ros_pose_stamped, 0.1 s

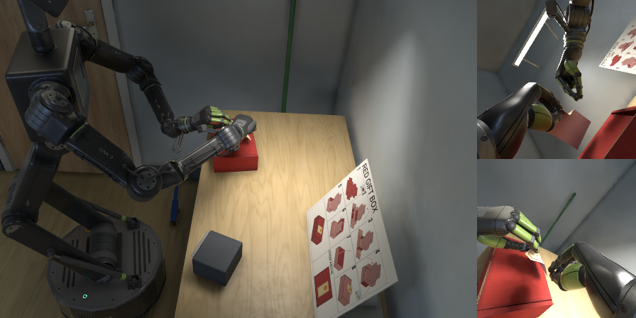R 615 -71 943, 25 40 -88, 48 74 47, 0, tips 16 43 123, 24 51 126, 6 49 125, -10 42 60, -21 40 55. L 574 -2 940, 96 -9 -25, -20 36 -91, 0, tips 15 -46 121, 22 -58 125, 4 -54 124, -10 -40 66, -21 -39 60. Base. Camera 348 -1225 1888, 16 73 -67, 98 -20 2
right_pose: {position: {x: 0.6148, y: -0.0707, z: 0.9435}, orientation: {x: 0.276, y: 0.930, z: 0.235, w: 0.063}}
right_gripper: {position: 0.0000}
right_thumb: {thumb_x: 0.0162, thumb_y: 0.0428, thumb_z: 0.1228}
right_index: {index_x: 0.0242, index_y: 0.0511, index_z: 0.1257}
right_middle: {middle_x: 0.0056, middle_y: 0.0490, middle_z: 0.1248}
right_ring: {ring_x: -0.0097, ring_y: 0.0418, ring_z: 0.0602}
right_little: {little_x: -0.0214, little_y: 0.0403, little_z: 0.0545}
left_pose: {position: {x: 0.5736, y: -0.0023, z: 0.9399}, orientation: {x: -0.425, y: 0.667, z: -0.374, w: 0.485}}
left_gripper: {position: 0.0000}
left_thumb: {thumb_x: 0.0146, thumb_y: -0.0464, thumb_z: 0.1214}
left_index: {index_x: 0.0217, index_y: -0.0576, index_z: 0.1250}
left_middle: {middle_x: 0.0044, middle_y: -0.0542, middle_z: 0.1241}
left_ring: {ring_x: -0.0098, ring_y: -0.0405, ring_z: 0.0661}
left_little: {little_x: -0.0213, little_y: -0.0390, little_z: 0.0598}
base: {forward: 0.0000, left: 0.0000, turn_left: 0.000}

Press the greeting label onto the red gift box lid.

right_pose: {position: {x: 0.6164, y: -0.0618, z: 0.9410}, orientation: {x: 0.277, y: 0.930, z: 0.235, w: 0.064}}
right_gripper: {position: 0.0002}
right_thumb: {thumb_x: 0.0162, thumb_y: 0.0436, thumb_z: 0.1221}
right_index: {index_x: 0.0239, index_y: 0.0494, index_z: 0.1247}
right_middle: {middle_x: 0.0056, middle_y: 0.0486, middle_z: 0.1245}
right_ring: {ring_x: -0.0098, ring_y: 0.0418, ring_z: 0.0593}
right_little: {little_x: -0.0215, little_y: 0.0402, little_z: 0.0545}
left_pose: {position: {x: 0.5723, y: -0.0020, z: 0.9279}, orientation: {x: -0.425, y: 0.667, z: -0.374, w: 0.484}}
left_thumb: {thumb_x: 0.0149, thumb_y: -0.0495, thumb_z: 0.1202}
left_index: {index_x: 0.0214, index_y: -0.0548, index_z: 0.1241}
left_middle: {middle_x: 0.0045, middle_y: -0.0517, middle_z: 0.1227}
left_ring: {ring_x: -0.0098, ring_y: -0.0406, ring_z: 0.0656}
left_little: {little_x: -0.0215, little_y: -0.0393, little_z: 0.0595}
base: {forward: -0.0001, left: 0.0000, turn_left: 0.000}
